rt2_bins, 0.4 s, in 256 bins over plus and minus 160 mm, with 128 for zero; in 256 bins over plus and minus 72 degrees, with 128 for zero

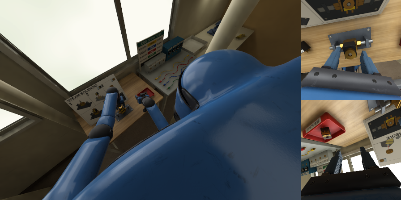R 502 -318 164, 78 -18 -60, 32 94 13, 52. L 556 -139 120, 1 0 -100, -36 -93 0, 56. Base. Camera 80 -48 906, 38 -36 -85, -69 -72 0

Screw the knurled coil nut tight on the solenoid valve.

0 128 128 128 128 128 128 113 131 132 144 126 125 129 104 128 128 128
